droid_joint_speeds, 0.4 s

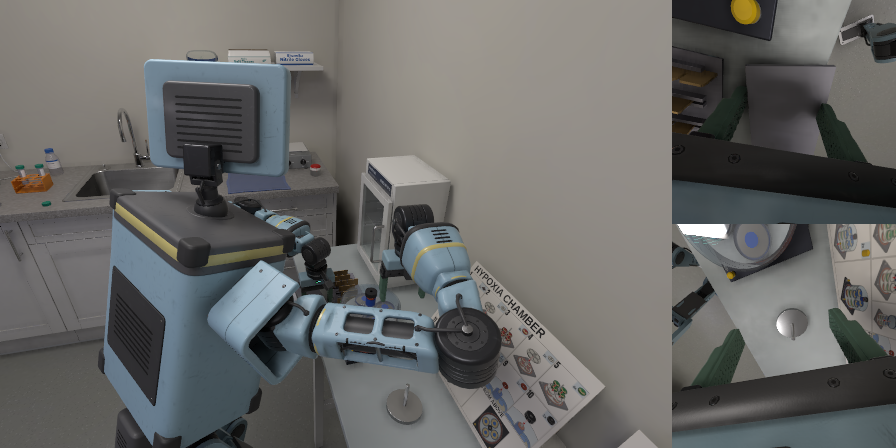R joints 131 71 -94 125 -74 100 3, 363 -330 264, 0 1 -100, 78 -63 0, 90. L joints 91 14 -95 101 72 -84 145, 395 -1 17, 0 -2 -100, -84 54 -1, 73. Torso joints 470. Base. Camera -279 -670 850, 66 58 -49, 67 -74 2

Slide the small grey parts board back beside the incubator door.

[0.00, 0.00, 0.00, 0.00, 0.00, 0.00, 0.00, 0.19, 0.01, 0.00, 0.01, 0.00, 0.01, -0.01, 0.00, 0.34, 0.000, 0.000, 0.000, 0.000]
